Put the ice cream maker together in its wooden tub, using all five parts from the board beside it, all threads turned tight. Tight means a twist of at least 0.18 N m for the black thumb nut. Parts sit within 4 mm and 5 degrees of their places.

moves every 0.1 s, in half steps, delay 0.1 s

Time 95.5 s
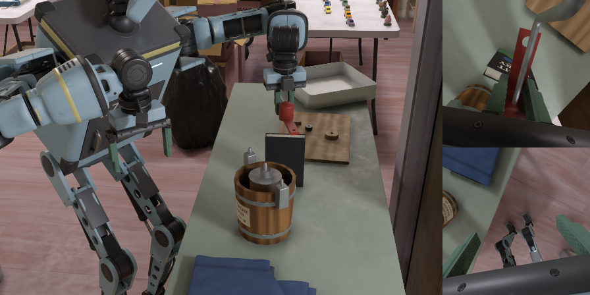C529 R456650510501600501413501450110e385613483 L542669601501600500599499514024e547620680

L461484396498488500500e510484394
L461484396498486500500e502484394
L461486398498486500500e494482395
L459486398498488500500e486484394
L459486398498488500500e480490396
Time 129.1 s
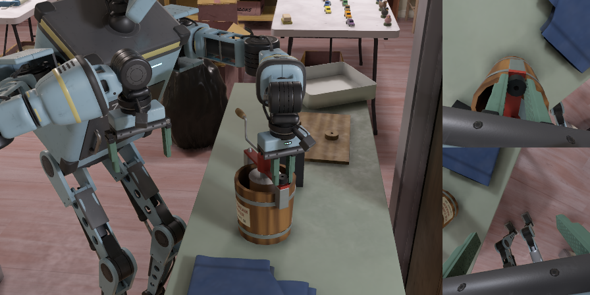C529 R456650510501600501413501450110e385614483 L536676524500600500404500470024e527624600

L502500500500500500512
hold
hold
hold
L498500500500494500500
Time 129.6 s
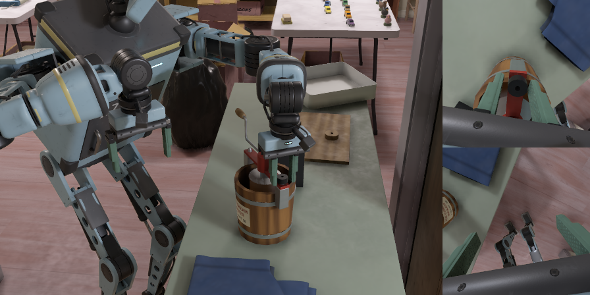C529 R456650510501600501413501450110e385614483 L536676524500600500404500471036e527624600

L498500500500472500500e500490500
L500500500500446500500
L500500500500422500500
L500500500500404502500
L500500500500394502500
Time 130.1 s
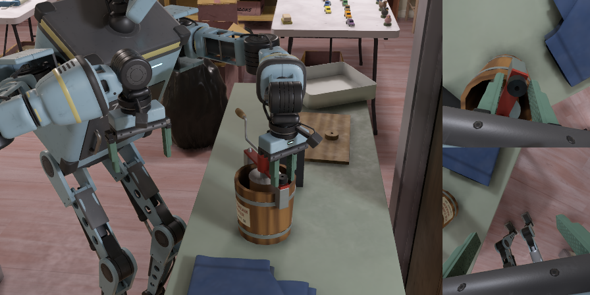C529 R456650510501600501413501450110e385614483 L536676524500600500421500439036e527623600

L500500500502394500500
L500500498502394500500
L500500498500394500500
L500500500500394500500
L500500502500394500500
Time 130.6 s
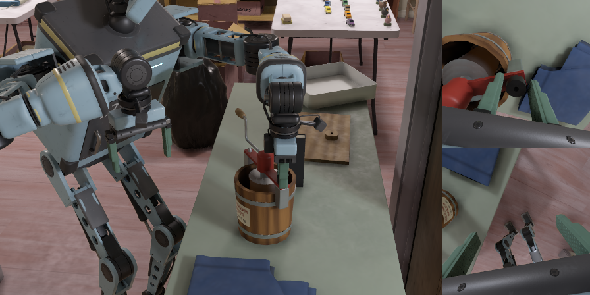C529 R456650510501600501413501450110e385614483 L536676524500600499508499400036e527622600

L500500500500394502500
L500500500500394502500
L500500500500394500500
L500500500502394500500
L500500500502394500500
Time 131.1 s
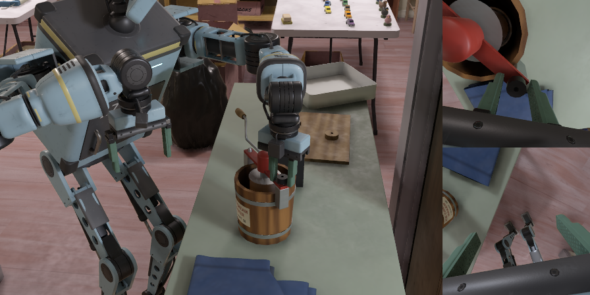C529 R456650510501600501413501450110e385614483 L536676524500600499587499451036e527622601

L500500500500394500500
L500500500500394500500
L500500500500394502500
L500500500500392502500
L500500500500392500500
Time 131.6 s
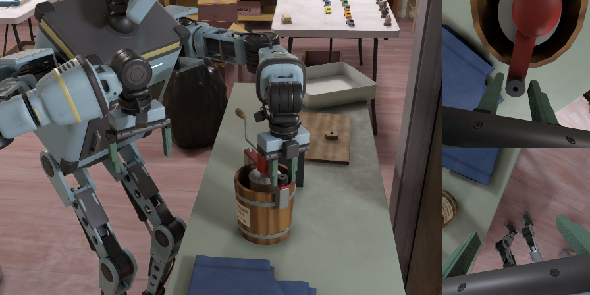C529 R456650510501600501413501450110e385614483 L536676524501600499589500546036e527622601

L500500500502394500500
L500500500502394500500
L500500500500394500500
L500500500500394500500
L500500500500392502500
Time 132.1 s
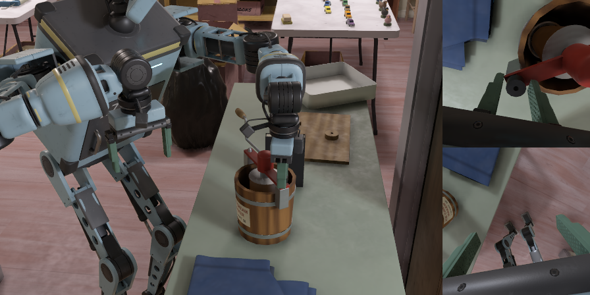C529 R456650510501600501413501450110e385614483 L536676524501600499510501599036e527621600

L500500500500396502500
L500500500500410500500
L500500500502432500500e496492500
L500500500502462500500
L500500500500486500500
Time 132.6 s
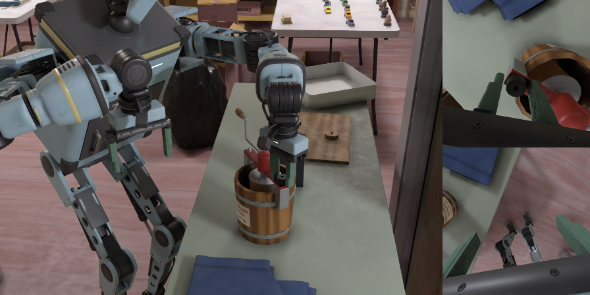C529 R456650510501600501413501450110e385614483 L536676524501600500431501573036e527620600

L500500500
L502500500500502500464
L500500500
L498500500500500500500
hold
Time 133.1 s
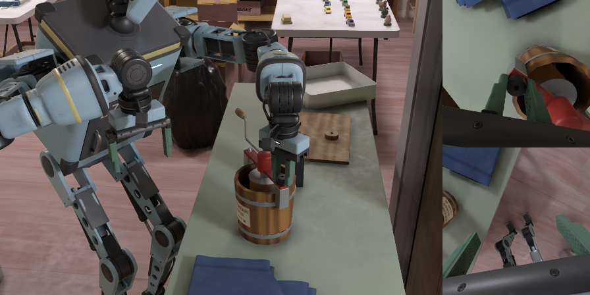C529 R456650510501600501413501450110e385614483 L536676524501600500427501569024e526620600

L500500500500504500500
L500500500500526500500
L500500500500554500500
L500500500498580500500
L498500500498596500500
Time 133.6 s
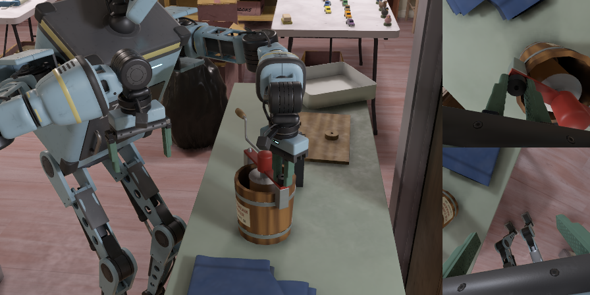C529 R456650510501600501413501450110e385614483 L536676524501600500442500582024e526620600

L498500500498604500500
L500500500500462500500
hold
hold
hold
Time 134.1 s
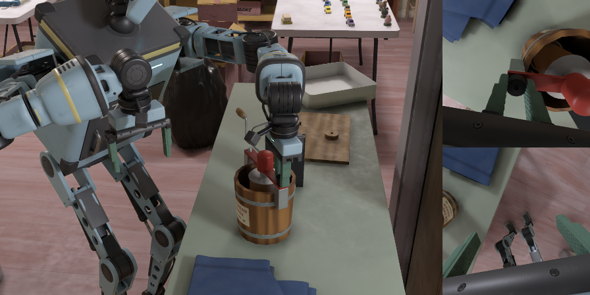C529 R456650510501600501413501450110e385614483 L536676524501600500464500593024e526621600

hold
L502500500500506500500
L502500500500514500500
L502500500500522500500
L502500502500526500500
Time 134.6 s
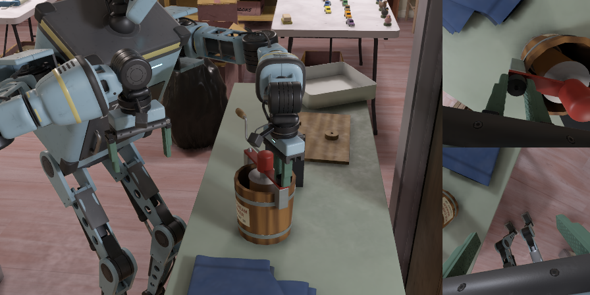C529 R456650510501600501413501450110e385614483 L536676524501600500462500592024e526621600

L502500502500524500500
L502500502500520500500
L502500502500514500500
hold
hold
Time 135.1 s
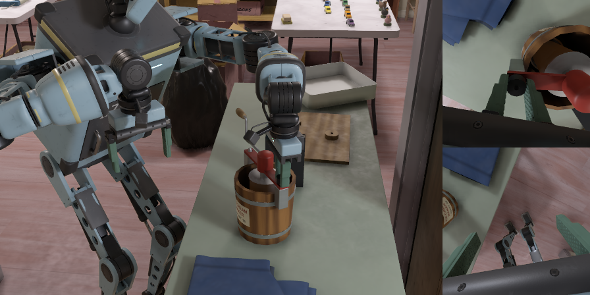C529 R456650510501600501413501450110e385614483 L536676524501600500477500597024e526621600

L500500500500500500500
hold
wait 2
L500500500500500500526
hold
hold
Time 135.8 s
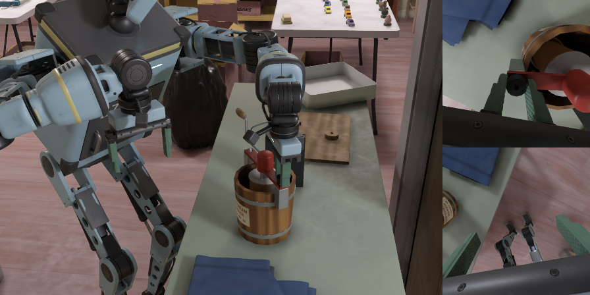C529 R456650510501600501413501450110e385614483 L536676524501600500478500597033e526621600

hold
hold
L502490502500502500500
L502476502
L502450502
L500430500500500500540
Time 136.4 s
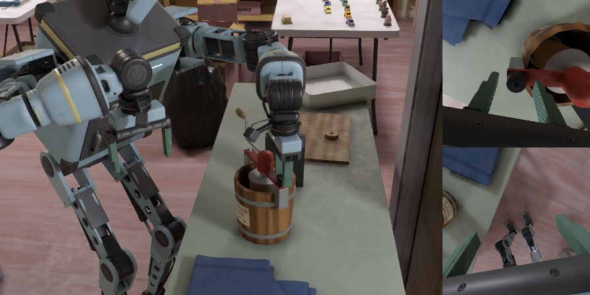C529 R456650510501600501413501450110e385614483 L536673524501600500479500598050e526620600

L500416500500500500540
L498416500500502500540
L500434500500502500537
L500458500
L500480500
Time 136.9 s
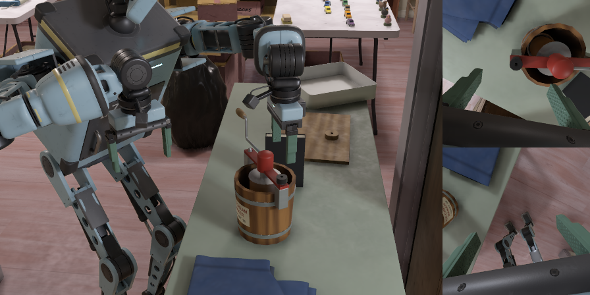C529 R456650510501600501413501450110e385614483 L536653524501600500479501598101e523610599

hold
L500500500
hold
hold
hold
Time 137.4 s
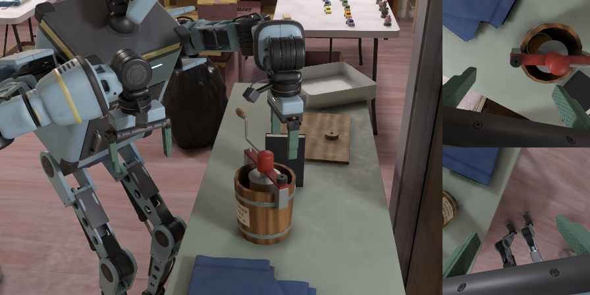C529 R456650510501600501413501450110e385614483 L536651524501600500479500598109e522609599

hold
hold
hold
hold
hold
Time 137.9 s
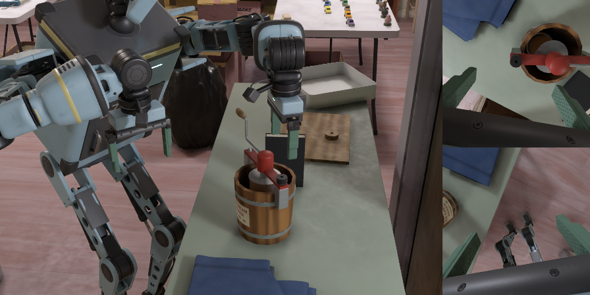C529 R456650510501600501413501450110e385614483 L536651524501600500479500598109e522609599

done
